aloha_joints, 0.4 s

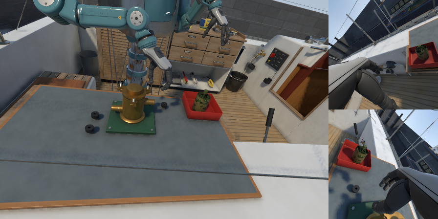R joints 1 41 -23 122 18 -65 29, 392 -242 159, 0 -1 -100, 98 18 0, 43, tips 15 18 124, 24 76 126, 6 76 125. L joints 6 7 -15 143 -4 -107 15, 369 179 285, 0 0 -100, -100 0 0, 96, tips 15 12 123, 21 -106 124, 4 -106 125. Torso joints 375. Base. Camera 720 -654 464, -43 65 -63, 73 66 19
[0.111, 0.116, -0.268, 2.489, -0.064, -1.869, 0.266, 1.00, 0.015, 0.012, 0.123, 0.021, -0.106, 0.124, 0.004, -0.106, 0.125, 0.015, 0.709, -0.398, 2.130, 0.315, -1.139, 0.502, 0.45, 0.015, 0.018, 0.124, 0.024, 0.076, 0.126, 0.006, 0.076, 0.125, 0.375, 0.000, 0.000, 0.000]

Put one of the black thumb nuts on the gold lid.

[0.111, 0.116, -0.268, 2.490, -0.064, -1.869, 0.266, 1.00, 0.015, 0.012, 0.123, 0.021, -0.106, 0.124, 0.004, -0.106, 0.125, 0.075, 0.512, -0.546, 1.874, 0.150, -1.000, 0.465, 0.36, 0.015, 0.021, 0.124, 0.023, 0.074, 0.125, 0.006, 0.073, 0.125, 0.375, 0.000, 0.000, 0.000]
